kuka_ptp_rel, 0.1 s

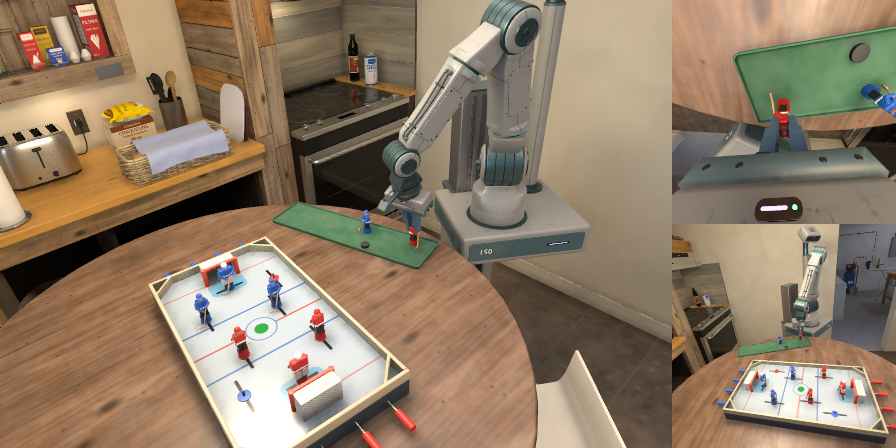R joints 18 14 -53 136 5 49 148, 149 -261 1029, -19 18 -97, -68 -73 0, 13. Torso joints 590. Base. Camera 1148 -494 1677, -85 3 -52, 8 99 -8

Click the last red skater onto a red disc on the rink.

PTP_REL {A1 0.98, A2 1.06, A3 1.46, A4 -3.11, A5 -1.09, A6 1.26, A7 -5.73}
GRIP(0.0)
